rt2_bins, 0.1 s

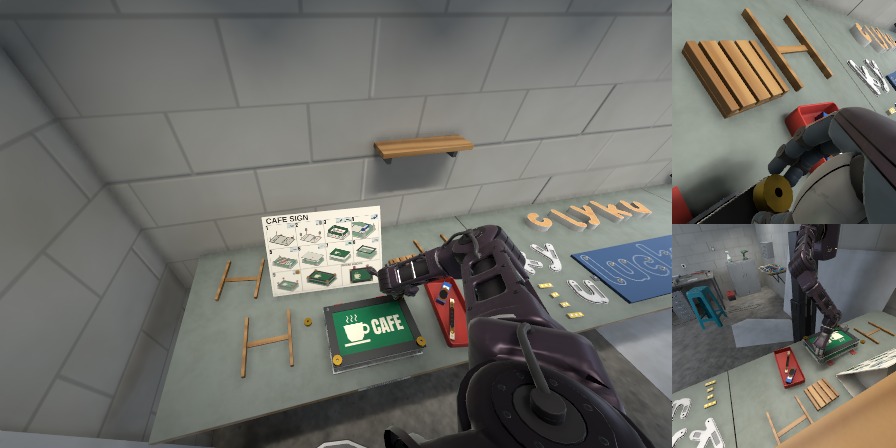R 407 -434 898, 0 0 -100, 15 -99 0, 27, tips 13 20 104, 20 60 106, 5 60 106, -9 35 50, -18 34 45. Base. Head -28 42. Camera 125 -42 1606, 66 -34 -67, -47 -89 0

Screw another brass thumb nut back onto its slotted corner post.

0 129 128 128 129 128 168 170 128 128 128 128 128 128 128 128 128 128 128 128 128 128 128 128 128 128 128 128
